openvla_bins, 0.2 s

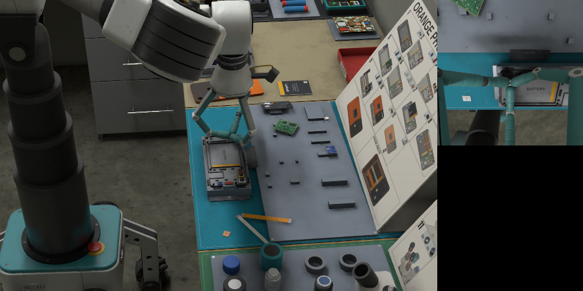R 25 0 1532, 0 78 62, -42 56 -71, 3, tips 0 -8 167, 7 4 167, -7 5 167. Base. Camera 958, 0 -78 -62

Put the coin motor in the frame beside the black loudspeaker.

128 129 129 129 129 127 0 128 128 128 128 128 128 128 128 128 128 128 128
